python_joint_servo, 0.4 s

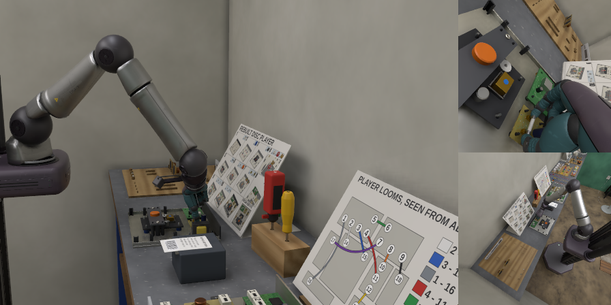R joints 35 54 8 91 41 55 -153, 516 -117 854, 21 4 -98, 2 100 4, 16, tips 15 26 124, 15 68 125, 6 45 63, -10 42 56, -22 42 51. Torso joints 718. Base. Camera 216 -1545 1368, 27 94 -21, 96 -27 1
arm.servo_j([0.619, 0.943, 0.147, 1.584, 0.721, 0.955, -2.672])
arm.gripper.move(0.016)
arm.move_thumb(0.015, 0.026, 0.124)
arm.move_index(0.015, 0.068, 0.125)
arm.move_middle(0.006, 0.045, 0.063)
arm.move_ring(-0.010, 0.042, 0.056)
arm.move_little(-0.022, 0.042, 0.051)
torso.move(0.718)
base.move(0.000, 0.000, 0.000)

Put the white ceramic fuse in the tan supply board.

arm.gripper.move(0.023)
arm.move_thumb(0.015, 0.021, 0.124)
arm.move_index(0.015, 0.072, 0.125)
arm.move_ring(-0.010, 0.041, 0.056)
arm.move_little(-0.021, 0.041, 0.051)
